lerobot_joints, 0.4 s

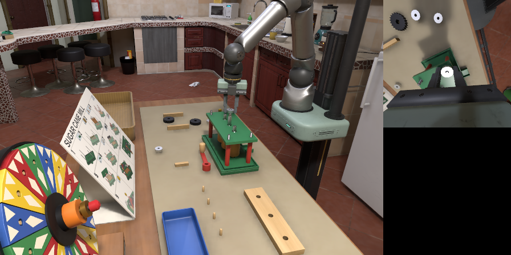R joints -40 20 -19 109 8 53 128, 466 187 152, 0 0 -100, -94 35 0, 29. Torso joints 507. Base. Camera 854 1173 592, -20 -87 -45, -98 22 1
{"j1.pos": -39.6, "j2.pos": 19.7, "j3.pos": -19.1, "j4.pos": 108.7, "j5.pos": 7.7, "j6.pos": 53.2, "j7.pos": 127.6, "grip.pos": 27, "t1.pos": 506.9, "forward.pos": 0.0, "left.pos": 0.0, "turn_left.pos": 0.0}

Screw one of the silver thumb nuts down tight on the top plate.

{"j1.pos": -40.2, "j2.pos": 19.7, "j3.pos": -19.8, "j4.pos": 108.7, "j5.pos": 8.1, "j6.pos": 53.2, "j7.pos": 131.6, "grip.pos": 20, "t1.pos": 506.9, "forward.pos": 0.0, "left.pos": 0.2, "turn_left.pos": 0.0}
